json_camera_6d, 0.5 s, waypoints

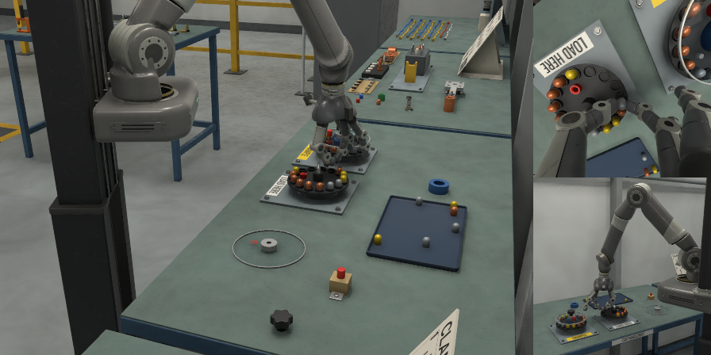R 174 -54 1556, 4 90 43, 79 -29 54, 9, tips 0 -18 175, 30 95 176, 0 15 177, -30 94 176. Base. Camera 666, 0 -91 -41
{"arm": {"position": [0.174, -0.054, 1.556], "rotation": [-0.608, -0.323, 0.725, 0.793, -0.291, 0.536], "gripper": 0.009, "thumb": [0.000, -0.018, 0.175], "index": [0.030, 0.095, 0.176], "middle": [0.000, 0.015, 0.177], "ring": [-0.030, 0.094, 0.176]}, "base": [0.000, 0.000, 0.000]}

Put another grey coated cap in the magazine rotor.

{"arm": {"position": [0.174, -0.049, 1.559], "rotation": [-0.612, -0.324, 0.722, 0.790, -0.300, 0.535], "gripper": 0.000, "thumb": [0.000, -0.006, 0.170], "index": [0.030, 0.095, 0.177], "middle": [0.000, -0.005, 0.168], "ring": [-0.030, 0.095, 0.176]}, "base": [0.000, 0.000, 0.000]}
